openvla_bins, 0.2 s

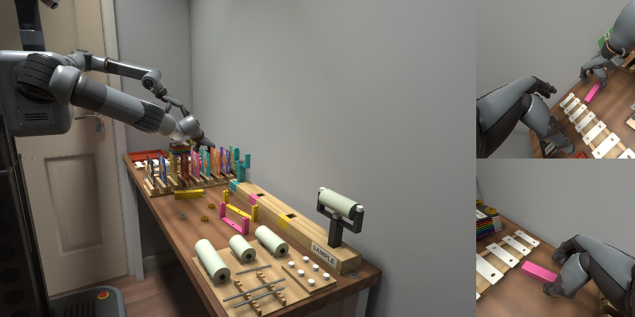R -172 -8 1478, -21 83 51, 79 -16 59, 49, tips 17 14 124, 27 80 125, 6 80 125, -13 40 67. L -309 -185 1518, -2 96 29, -95 8 -30, 96, tips 17 13 122, 29 -106 123, 6 -107 125, -18 -107 121. Base. Camera 476, 2 -96 -29

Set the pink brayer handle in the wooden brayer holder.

128 129 129 128 128 128 117 128 132 128 128 124 128 128 124 128 128 128 128 128 128 128 128 128 128 255 128 128 128 128 128 128 128 128 128 128 128 128 128 128 128
